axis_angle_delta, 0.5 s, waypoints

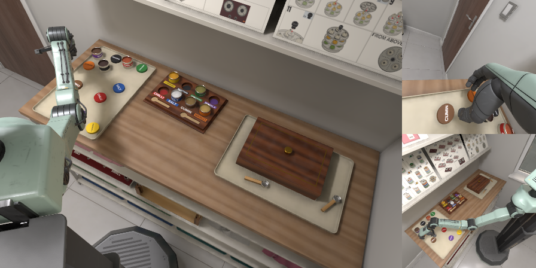R 862 73 128, -1 0 -100, 98 18 -1, 61, tips 20 16 148, 30 96 150, 8 95 150, -13 48 80. Base. Camera -248 -273 1075, 53 -16 -83, -21 -98 5

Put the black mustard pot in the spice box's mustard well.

position: -0.1 0.0 0.1; rotation: -0.01 -1.00 -0.06 0.1; gripper: 6.1; thumb: 0.0 0.0 0.0; index: 0.0 0.0 0.0; middle: 0.0 0.1 0.0; ring: 0.0 0.0 0.0
base: 3.4 0.0 0.9
